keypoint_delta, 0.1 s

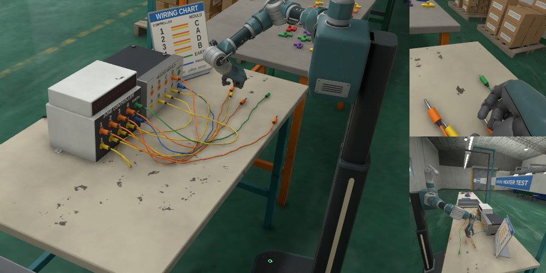R 192 1028 2075, -4 92 39, 97 -5 22, 11, tips 18 28 106, 18 65 108, 6 44 74, -10 40 66, -21 39 60. Base. Camera 1948, 4 53 85, 100 -7 0

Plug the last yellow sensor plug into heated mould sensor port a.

R485508493511497515522497502t500500500i500500500m500500500r500500501l500500500 B500500500
